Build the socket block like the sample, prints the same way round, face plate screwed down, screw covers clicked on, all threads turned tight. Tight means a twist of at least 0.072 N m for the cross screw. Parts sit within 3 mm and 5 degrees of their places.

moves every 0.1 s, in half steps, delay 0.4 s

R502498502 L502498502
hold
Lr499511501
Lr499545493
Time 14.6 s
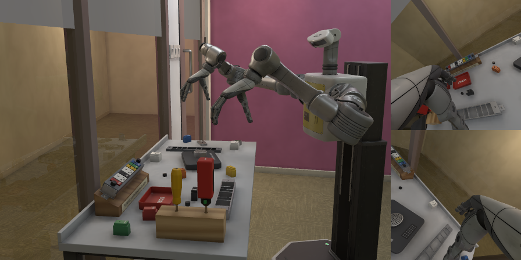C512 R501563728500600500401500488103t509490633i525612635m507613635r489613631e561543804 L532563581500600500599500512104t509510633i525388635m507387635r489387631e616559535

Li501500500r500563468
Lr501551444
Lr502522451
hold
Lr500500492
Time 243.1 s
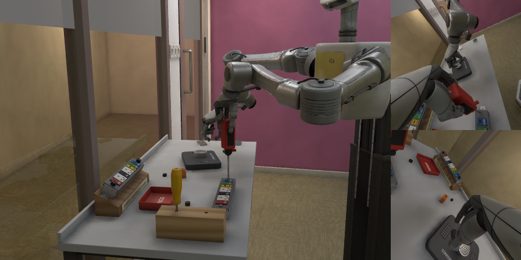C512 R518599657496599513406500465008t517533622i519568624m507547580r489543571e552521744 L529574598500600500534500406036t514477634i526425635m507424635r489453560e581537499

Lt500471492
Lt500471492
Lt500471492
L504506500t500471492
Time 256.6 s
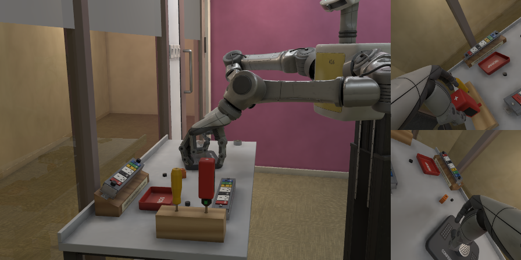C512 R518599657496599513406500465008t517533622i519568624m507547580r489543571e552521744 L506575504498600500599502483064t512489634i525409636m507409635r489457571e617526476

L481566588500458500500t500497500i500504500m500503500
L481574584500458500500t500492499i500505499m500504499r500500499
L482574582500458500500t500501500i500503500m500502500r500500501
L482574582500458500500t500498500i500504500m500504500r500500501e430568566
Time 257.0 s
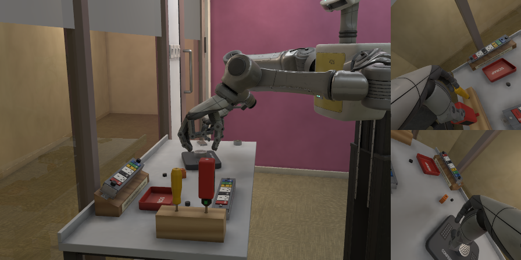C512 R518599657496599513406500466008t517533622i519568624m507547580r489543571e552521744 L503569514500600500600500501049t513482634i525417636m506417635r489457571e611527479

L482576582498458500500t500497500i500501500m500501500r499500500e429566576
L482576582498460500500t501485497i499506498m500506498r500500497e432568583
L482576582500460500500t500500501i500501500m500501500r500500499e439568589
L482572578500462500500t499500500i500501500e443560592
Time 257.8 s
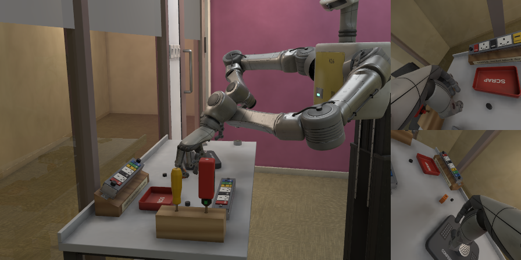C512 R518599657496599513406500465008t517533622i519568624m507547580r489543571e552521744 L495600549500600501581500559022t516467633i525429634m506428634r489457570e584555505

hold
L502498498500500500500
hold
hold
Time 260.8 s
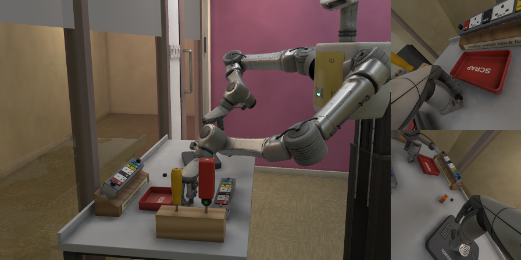C512 R518599657496599513406500465008t517533622i519568624m507547580r489543571e552521744 L492628559500600500568500573012t516464635i526435636m506437636r489457571e579570521

Lt501488496r500500497
Lt501488496r500500497
Lt500488496r500499497
Lt500488496r500499497
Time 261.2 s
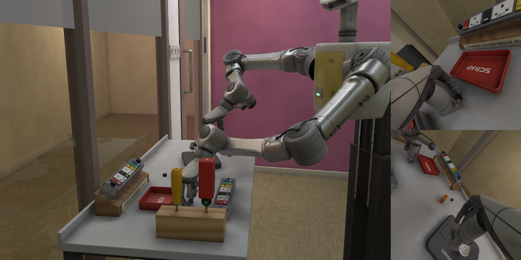C512 R518599657496599513406500465008t517533622i519568624m507547580r489543571e552521744 L492629559500600500568500573010t516463633i526436635m507438635r489457568e579570522

L500498498t500488496r500499497
L500500496t500488496r500499497
Lt500488496
Lt500488496r500499499
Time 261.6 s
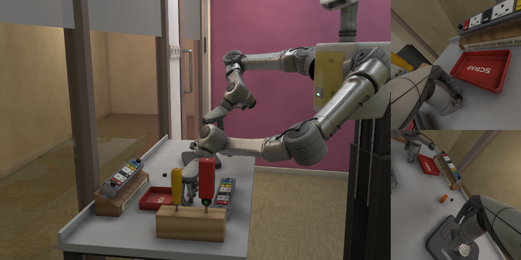C512 R518599657496599513406500465008t517533622i519568624m507547580r489543571e552521744 L492628559500600500568500573010t516463633i526436635m507438635r489456564e579570522

Lt500488496r500498499
Lt500488496
L504486498500502500500t500488496
L507464493500504500500t500488496
L518446484500512500500t500488496
L535444468500526500500t500488497
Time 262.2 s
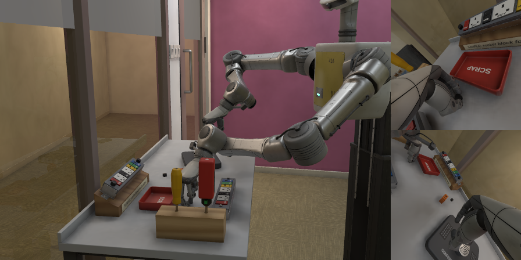C512 R518599657496599513406500465008t517533622i519568624m507547580r489543571e552521744 L492629559500600500568500573010t516463633i526437635m507438635r489454560e579570521

L549448453500540500500t500488497e549458410
L558450442500548500500t500488496
L562454439502552500500t500488496
L564458439502552500500t500488496
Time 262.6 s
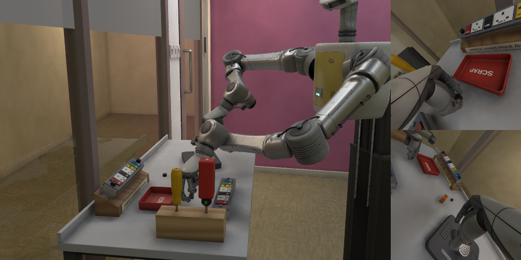C512 R518600657496599513406500465008t517533622i519568624m507547580r489543571e552521744 L493622557500600500571500570010t516463633i526436635m507438635r489453560e581568517

L562476441502550498500t500488496
L556498444500548498500t500488496
L547514453500540500500t500488496
L536520464502530500500t500488496
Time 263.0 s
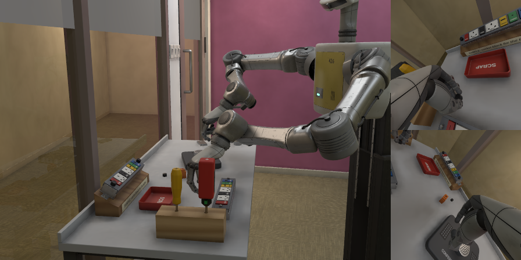C512 R518599657496599513406500465008t517533622i519568624m507547580r489543571e552521744 L504612546499600499590501544010t516463634i526436635m507438635r489453560e594558497

L524516479502518500500t500488496e526480483
L511506491t500488496
Lt500488496
Lt500488496
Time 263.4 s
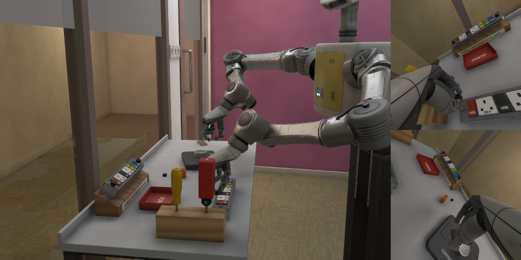C512 R518599657496599513406500465008t517533622i519568624m507547580r489543571e552521744 L516611535500600499599501512010t516463634i526436635m507438635r489453560e611548483

Lt500488496
Lt500488496m500504499
Lt500488496
Lt500488496
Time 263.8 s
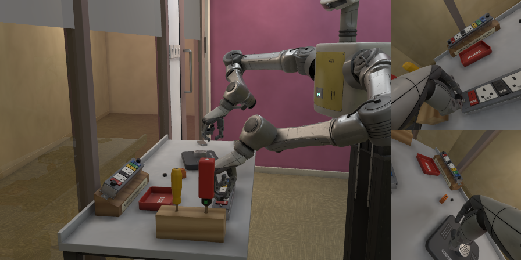C512 R518599657496599513406500465008t517533622i519568624m507547580r489543571e552521744 L518613532500600500600500504010t516463634i526436635m507438635r489453560e615546481

Lt500488496m499505498
Lt500488496
L502504502t500488496
L502516504t500488496
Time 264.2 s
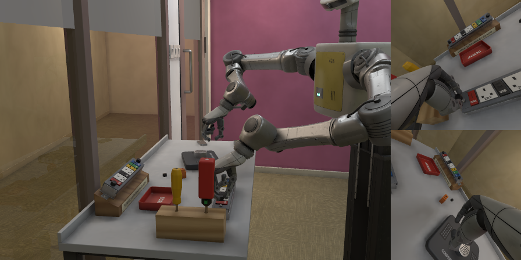C512 R518599657496599513406500465008t517533622i519568624m507547580r489543571e552521744 L519613532500600500600500504010t516463634i526436635m507437635r489453560e615546481

L503524506500502498500t500488496
L500520504t500488496
L500514502500500500500t500488496
L502510502t500488496
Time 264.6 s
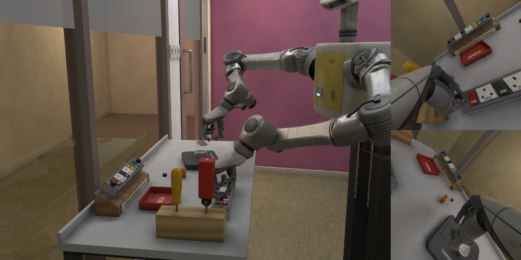C512 R518599657496599513406500465008t517533622i519568624m507547580r489543571e552521744 L519614532500600500600500504009t516462634i526436635m506438635r489453560e615547481

L504508502t500494498i499504499m500503499
Lt500499500i500501500m500501500
Lt500501500i500499500m500499500
hold
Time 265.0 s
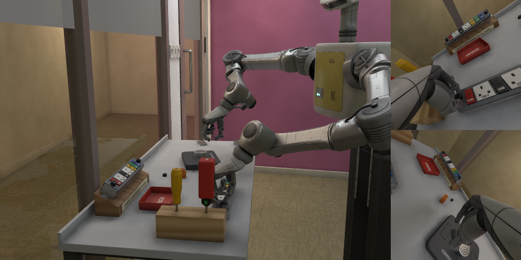C512 R518599657496599513406500465008t517533622i519568624m507547580r489543571e552521744 L518618533501600500600499503009t516462634i526436635m506438635r489453560e615549482

Lt500501500i500499500m500499500
Lt500501500i500499500m500499500
Lt499504500i500495500m500495500
Lt499506500i500494499m500491499r500502505
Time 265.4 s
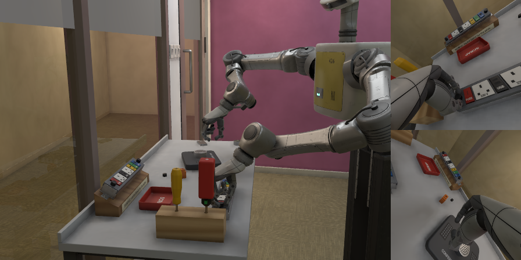C512 R518599657496599513406500465008t517533622i519568624m507547580r489543571e552521744 L519619533500600500600500503012t516464634i526435636m506437636r489453560e615549482

Li500495500
Lm501497500r500501506
Li499500500r500501506
Lr500501505
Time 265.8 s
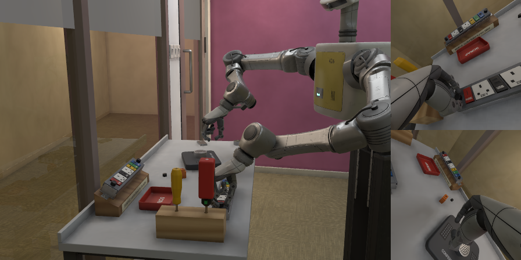C512 R518599657496599513406500465008t517533622i519568624m507547580r489543571e552521744 L519619533500600500600500503016t516466634i526433636m506434636r489453560e615550482

Lr500501504
Lr500501502
hold
L500492500
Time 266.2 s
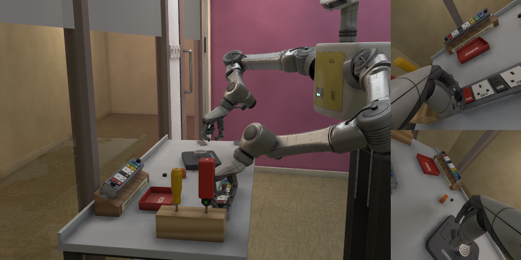C512 R518599657496599513406500465008t517533622i519568624m507547580r489543571e552521744 L519619533500600500600500503026t515470634i526428635m507428635r489455567e615550482

L496478500
L488474501
L474484501
L472498501
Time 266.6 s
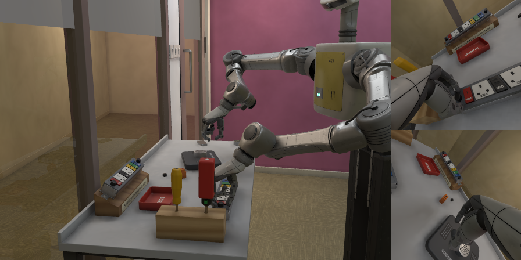C512 R518599657496599513406500465008t517533622i519568624m507547580r489543571e552521744 L519619533500600500600500503026t515470634i525429635m507428635r489457571e615550482

L482508500
L496514500
L502516500
L502524500t500499501
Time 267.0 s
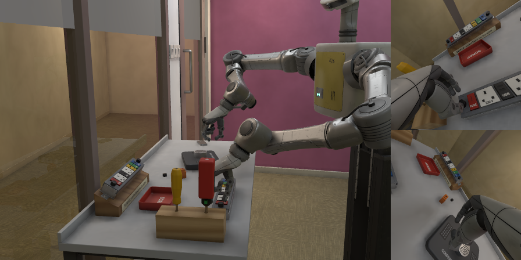C512 R518599657496599513406500465008t517533622i519568624m507547580r489543571e552521744 L514615533500600500600500503026t515470634i525429635m507428635r489457571e612548483

L502530498
L502534498
L500534496
hold
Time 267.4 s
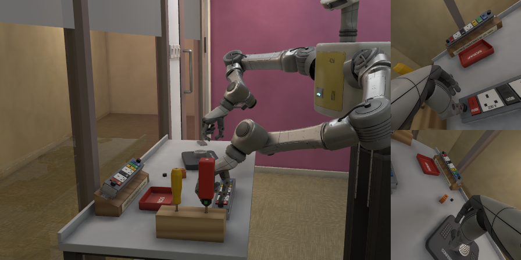C512 R518599657496599513406500465008t517533622i519568624m507547580r489543571e552521744 L513616533500600500600500503026t515471634i525429635m507428635r489457571e610549484

hold
L506534497t501496500
L510534499
L510526501t501495500
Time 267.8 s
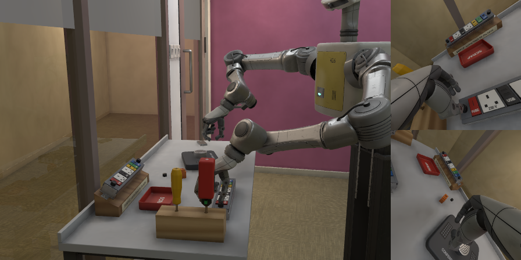C512 R518599657496599513406500465008t517533622i519568624m507547580r489543571e552521744 L512616533501600500600499503028t515473634i525429635m507428635r489457571e609549484

L508508499
L510496499
L520492500
L530494503
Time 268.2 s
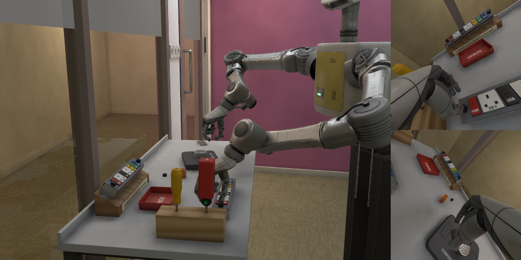C512 R518599657496599513406500465008t517533622i519568624m507547580r489543571e552521744 L513616533502600500600498503027t515471634i525429635m507428635r489457571e609549484

L532500503t500502500
L522510502e510502497
L510518501
L502518500t500501500
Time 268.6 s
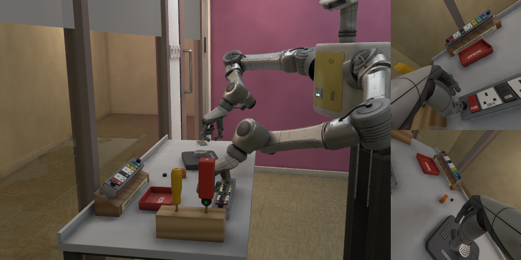C512 R517600657496599513406501466008t517533622i519568624m507547580r489543571e552521744 L515616533501600500600499503024t515468634i525429635m507428635r489457571e611548483

hold
hold
hold
Lt501497500i500502500m500503500
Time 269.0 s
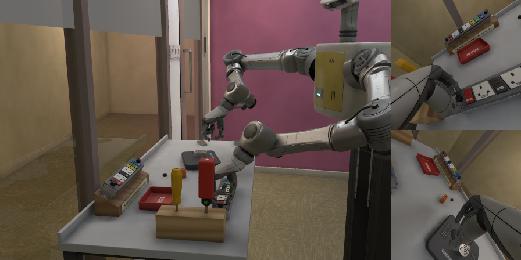C512 R518599657496599513406500466008t517533622i519568624m507547580r489543571e552521744 L519618533500600500600500503025t515470634i525429635m507428635r489457571e615549482

Lt501495500i500505500m500506500
Lt501495500i500509500m500505500
Lt501496500i500504500m500505500
Lt501496500i500504500m500505500
Lt501496500i500499500
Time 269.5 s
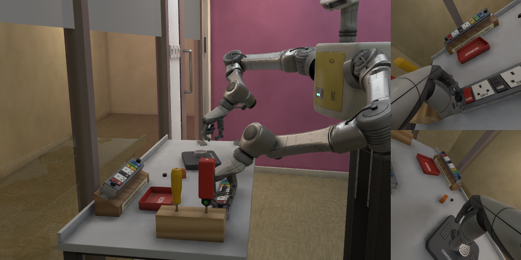C512 R518599657496599513406500465008t517533622i519568624m507547580r489543571e552521744 L519619533500600500600500503025t515470634i525429635m507429635r489457571e615550482

Lt500498499i500502499m500501499
L504500502t500494498i499504499m500502498r500500498
Lt501491497i499506499m499504498r500500497
Lt500492497r500500497
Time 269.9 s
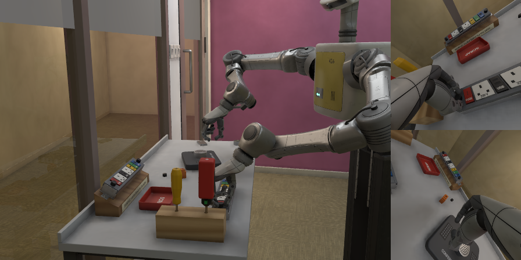C512 R518599657496599513406500465008t517533622i519568624m507547580r489543571e552521744 L518619533500600500600500503013t516464634i526435636m507435636r489457571e615550482

Lt500492497i499505498m500505498r500500497
Lt500495498i499504498m500503498r500500497
Lt500495498r500500497
Lt500493498r500499497
Lt500495499m500503499r500499497
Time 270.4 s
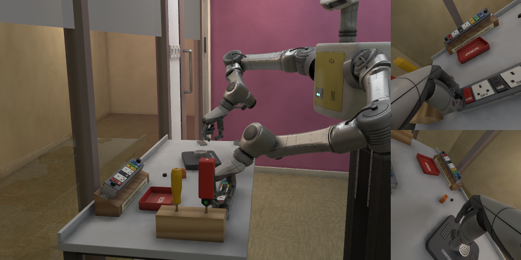C512 R518599657496599513406500465008t517533622i519568624m507547580r489543571e552521744 L519619533500600500600500503011t516462634i526436636m506436635r489457569e615550482

L502496500t500495499r500499497
Lt500494499
L502494500t500493498i499505499m500504499r500499498
L502492502t499495499i500504499m500503499
L502490502t499495499r500498499
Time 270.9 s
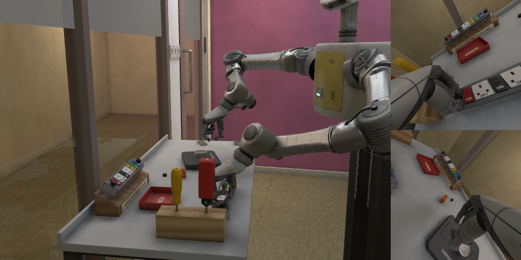C512 R518599657496599513406500465008t517533622i519568624m507547580r489543571e552521744 L519619533500600500600500503011t516463633i525436635m506435635r489456563e615550482

L502490500t499493498i499505498m500504498
Lt500492497i499505498
L502494502t499492497i499506498m500504498
Lt499494498i499505499m500503499
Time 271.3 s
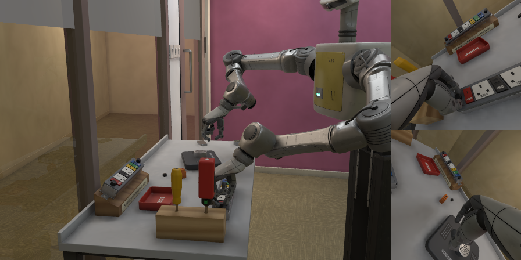C512 R518599657496599513406500465008t517533622i519568624m507547580r489543571e552521744 L519619533500600500600500503011t516463634i526435635m507435635r489455561e615549482

Lt498499500i499502500r500501500
Lt499498500r500501501
R499500514 Lt499499500i500501500m500501500
R496498541 Lt499503500i500496500m500497500r500501504
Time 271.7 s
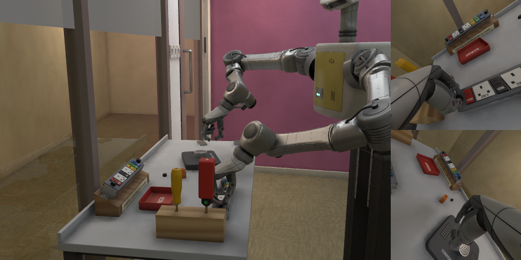C512 R518599657496599513406500465008t517533622i519568624m507547580r489543571e552521744 L519617533500600500600500503006t517460633i526438634m507437634r489453561e615549482

R492498573 Lt498509501i501492501m500493501r500503507
R488498598e565470566 Lt498511502i500490501m500492501r500502508
R485498610e573462565 Lt498509501r500501506
R486498612500502502500e575460563 Lt499504500i500497500
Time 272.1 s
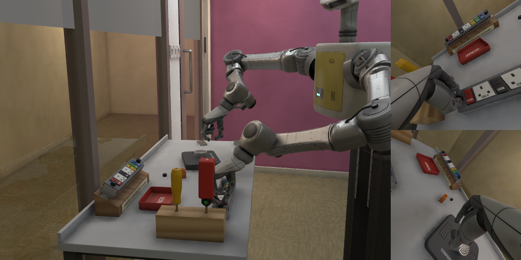C512 R518600659496599513406500465008t517533622i519568624m507547580r489543571e552521745 L518617533500600500600500503005t517459633i525439635m507437634r489454562e615549482

R487498602 Lm500499500
R490496579
R493498551 L498488504t500502500i500498500m500497500
R499498524 L493468515
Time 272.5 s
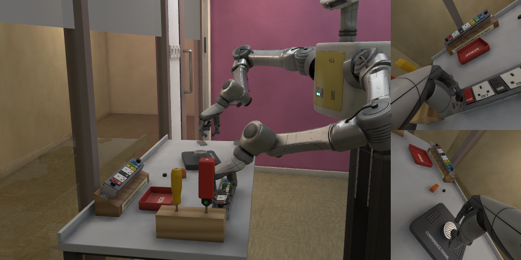C512 R515599679496599513406500465008t517533622i519568624m507547580r489543571e565515758 L519618533500600500600500503025t515470634i525429636m507429635r489457570e615549482

R501500506 L482456536
L469462568500502500500
L457476591
L452488600500502500500e415526555
